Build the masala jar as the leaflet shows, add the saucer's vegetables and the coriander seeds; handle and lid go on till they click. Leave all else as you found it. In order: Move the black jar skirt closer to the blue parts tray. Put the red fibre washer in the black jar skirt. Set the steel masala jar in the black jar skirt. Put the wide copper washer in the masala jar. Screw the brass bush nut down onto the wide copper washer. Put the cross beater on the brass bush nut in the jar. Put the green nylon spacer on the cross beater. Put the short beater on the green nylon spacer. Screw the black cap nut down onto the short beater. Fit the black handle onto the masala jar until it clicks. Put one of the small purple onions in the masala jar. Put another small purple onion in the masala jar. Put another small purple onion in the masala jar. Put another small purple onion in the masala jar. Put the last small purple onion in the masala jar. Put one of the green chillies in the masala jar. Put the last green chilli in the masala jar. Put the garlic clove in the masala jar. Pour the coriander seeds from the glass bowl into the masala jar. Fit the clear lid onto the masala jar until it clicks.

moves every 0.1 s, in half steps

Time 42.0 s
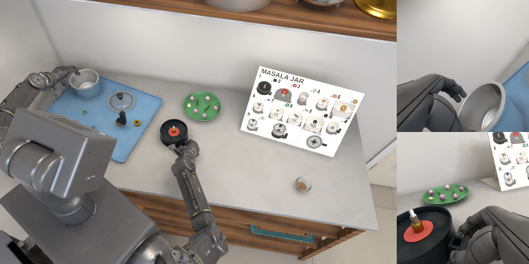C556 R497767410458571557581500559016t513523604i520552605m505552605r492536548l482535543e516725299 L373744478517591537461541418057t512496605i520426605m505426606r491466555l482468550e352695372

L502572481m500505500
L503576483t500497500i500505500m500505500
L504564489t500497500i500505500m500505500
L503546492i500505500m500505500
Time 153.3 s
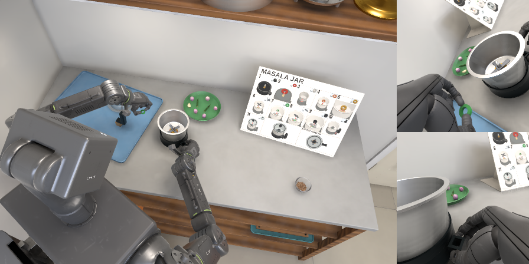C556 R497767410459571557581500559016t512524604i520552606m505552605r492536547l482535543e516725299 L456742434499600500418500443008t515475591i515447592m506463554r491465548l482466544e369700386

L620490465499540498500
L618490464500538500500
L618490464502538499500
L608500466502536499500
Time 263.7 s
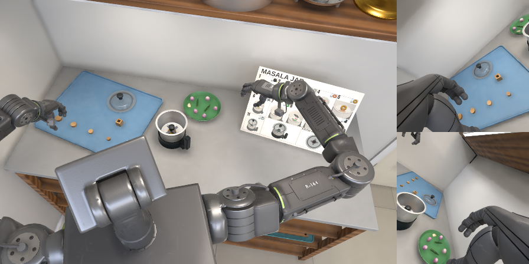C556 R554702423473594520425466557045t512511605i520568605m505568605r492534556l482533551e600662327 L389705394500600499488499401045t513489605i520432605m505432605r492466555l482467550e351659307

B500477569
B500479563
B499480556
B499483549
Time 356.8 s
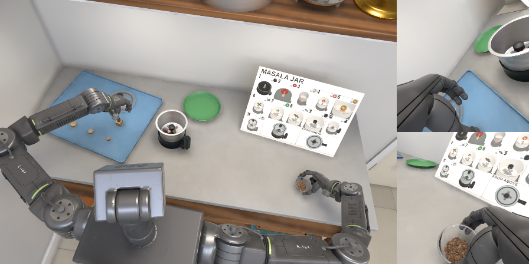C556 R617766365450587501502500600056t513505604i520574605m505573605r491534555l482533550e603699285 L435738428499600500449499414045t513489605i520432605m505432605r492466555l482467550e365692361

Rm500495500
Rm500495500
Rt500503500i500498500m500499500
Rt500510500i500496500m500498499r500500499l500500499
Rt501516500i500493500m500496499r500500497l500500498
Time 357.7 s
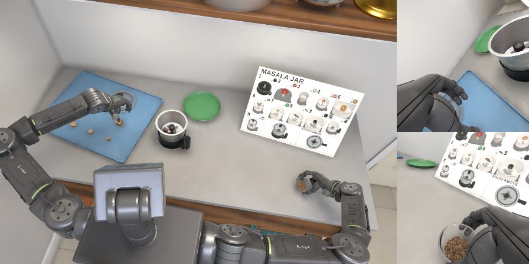C556 R617766365450587501502500600051t513508604i520573605m505570605r491534553l482534547e603699285 L435738428499600500449499414045t513489605i520432605m505432605r492466555l482467550e365692361

Rr500500498l500500498
hold
Rr500500498l500500498
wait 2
R496482500t500514499r500501498l500501498
R492468501
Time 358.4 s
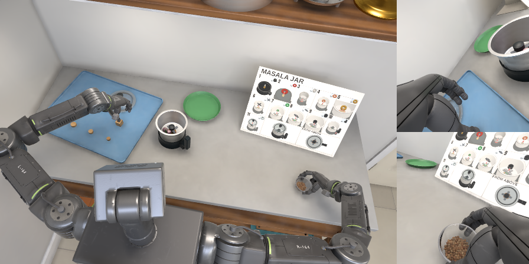C556 R617766365450587501502500600051t513507604i520573605m505570605r492534549l482534544e603698285 L435738428499600500449499414045t513489605i520432605m505432605r492466555l482467550e365692361

R469458516500496500500
R442458532500492500500
R413462548500486500500
R396466559500484500500r500501499
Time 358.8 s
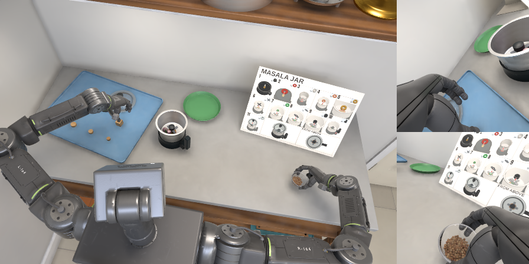C556 R610760369450587499499500600051t512507604i520572605m505570605r492535548l482535543e603697284 L435738428499600500449499414045t513489605i520432605m505432605r492466555l482467550e365692361

R385466565500484500500
R381466566500484500500
R379466568502482500500e501514546
R379468568502482500500
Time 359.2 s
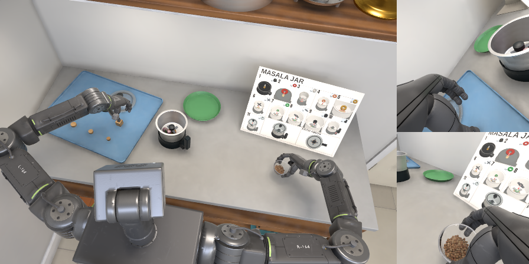C556 R594756378450587495491501600051t512507604i520572605m505569605r492535547l482535543e603699289 L435738428499600500449499414045t513489605i520432605m505432605r492466555l482467550e365692361

R379468568502482500500
R379468568500484500500
R379468568500484500500
R379468568500484500500
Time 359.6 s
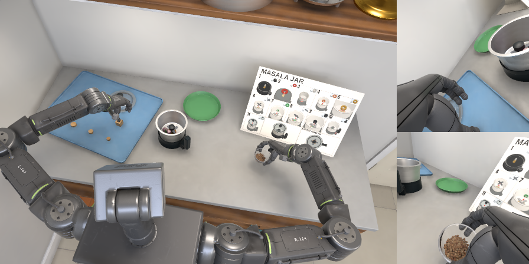C556 R573751390451587489480501598051t512507604i520572605m505569605r492535547l482535543e602702299 L435738428499600500449499414045t513489605i520432605m505432605r492466555l482467550e365692361

R379468566502484500500
R377468566502482500500e476510593
R377468566502482502500
R379468568502484502500
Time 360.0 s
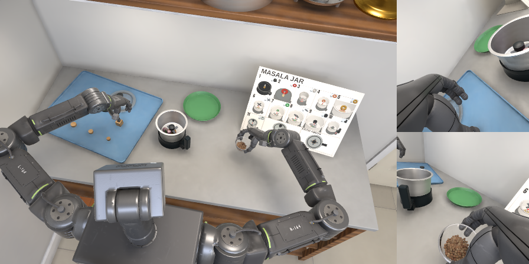C556 R556746400452587486472500596051t512507604i520572605m505569605r492535547l482535543e598704313 L435738428499600500449499414045t513489605i520432605m505432605r492466555l482467550e365692361

R379470568500484500500
R379468566500484500500
R379468566500484500500
R379468566502484500500
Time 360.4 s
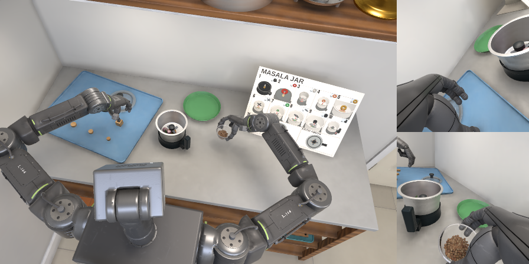C556 R537742411454586481463501593051t512507604i520572605m505569605r492535547l482535543e591705330 L435738428499600500449499414045t513489605i520432605m505432605r492466555l482467550e365692361

R379468566502484500500e423492603
R379468566502484500500e413490602
R379470566502484500500e405484598
R379470566502484500500
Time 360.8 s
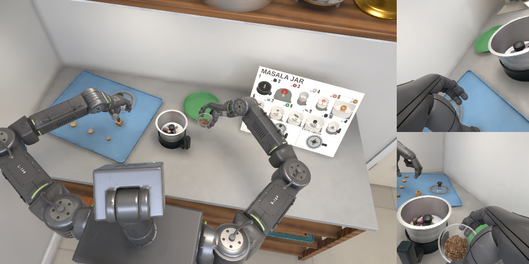C556 R516736423456586476453501588051t512507604i520572605m505569605r492535547l482535543e578704346 L435738428499600500449499414045t513489605i520432605m505432605r492466555l482467550e365692361

R379470566502484500500
R383472564502484500500
R396488555502486500500
R417506545502488500500
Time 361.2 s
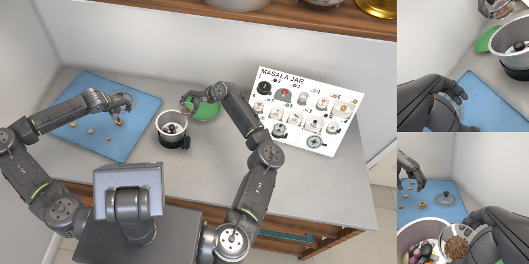C556 R497732434458586472445500584051t512507604i520572605m505569605r492535547l482535543e559701359 L435738429499600500449499414045t513489605i520432605m505432605r492466555l482467550e365692361

R448514527
R475510512
hold
hold
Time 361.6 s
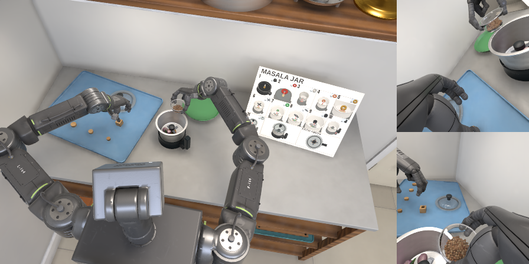C556 R491734437459586471443500582051t512507604i520572605m505569605r492535547l482535543e551702362 L435738429500600500449499414045t513489605i520432605m505432605r492466555l482467550e365692361

hold
hold
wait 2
R504498496
hold
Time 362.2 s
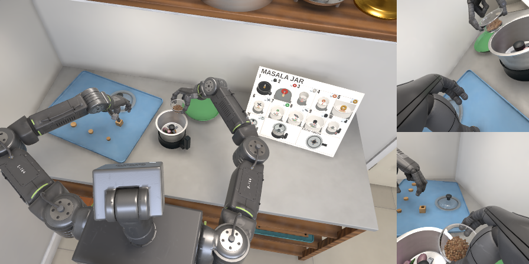C556 R491734437459587471443500582051t512507604i520572605m505569605r492535547l482535543e551702362 L435738428500600500449499414045t513489605i520432605m505432605r492466555l482467550e364692361

R504498496
hold
hold
R505496490513500491500
R503496486529500482500
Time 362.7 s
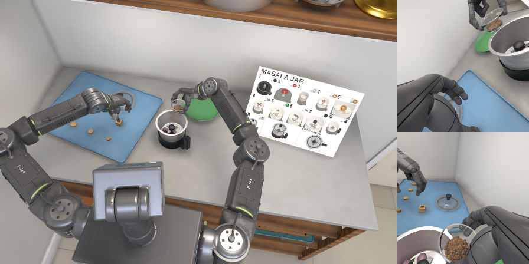C556 R491735437460587472443500582051t512507604i520572605m505569605r492535547l482535543e551702362 L435738429500600500449499414045t513489605i520432605m505432605r492466555l482467550e364692361

R501494482550500469500e560478478
R499494482565500462500e564466474
R495492482575500457500e556456478
R491494479577498455500e543466479 Le502504502
